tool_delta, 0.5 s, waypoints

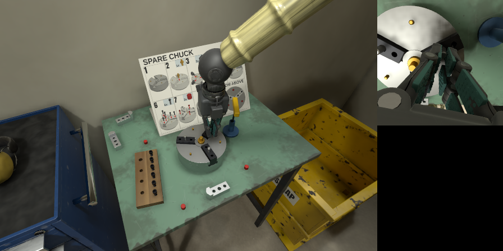R 57 477 451, 0 100 2, 98 0 18, 8. Camera 582, -3 71 70, 100 4 0

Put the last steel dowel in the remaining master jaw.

R500500505500500500492
